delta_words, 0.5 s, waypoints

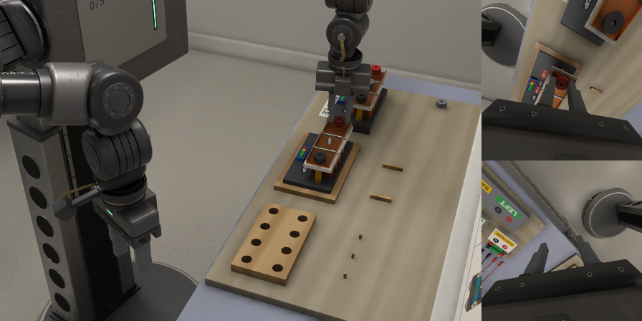R -170 758 767, 0 100 0, -64 0 77, 55. L 208 834 1275, 0 100 0, 99 0 -15, 23. Base. Camera 949, 0 60 80, 100 1 0

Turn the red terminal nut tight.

R away 1 ccw 1 L up 1 cw 68 close 5 B500500500
